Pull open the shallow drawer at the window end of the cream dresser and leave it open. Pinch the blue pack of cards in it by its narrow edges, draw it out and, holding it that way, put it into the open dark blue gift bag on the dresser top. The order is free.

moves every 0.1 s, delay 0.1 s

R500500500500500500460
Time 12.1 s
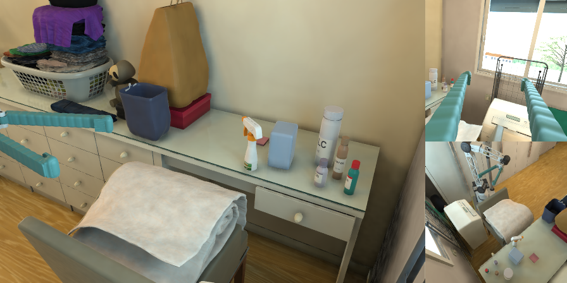C530 R425597414596507472473497404190e344548323

R504502501502500500460
R512506504505499501460
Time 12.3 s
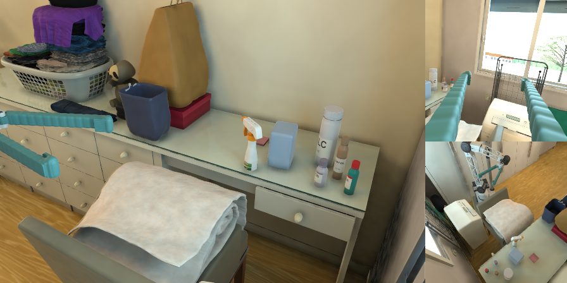C530 R426598414596507472473498404190e344548323

R522512507509498502500
R531517511513497504500
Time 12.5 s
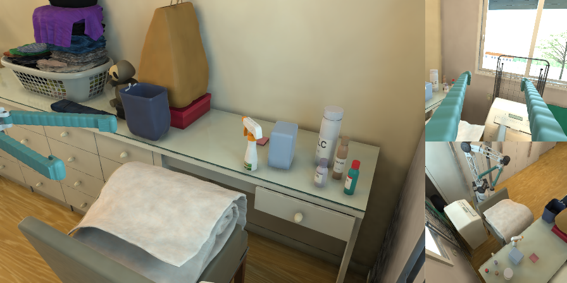C530 R432601416596511474473506404182e344548323

R538520513517496505460
R542522514519496505460
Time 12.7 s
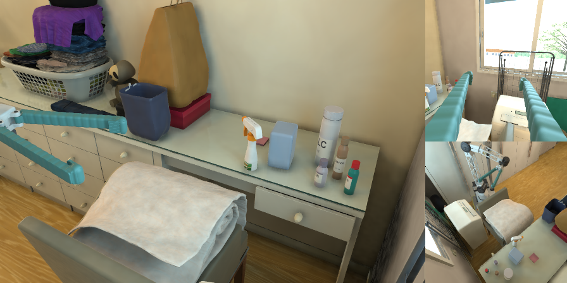C530 R441605419596517477474518405165e342548321

R542523514518496505460
R541523515518496505460
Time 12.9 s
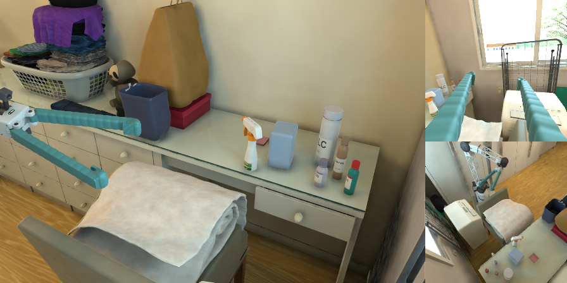C530 R450610422595523480474529408147e341548320

R540523514518497506460
R539522514518497506460
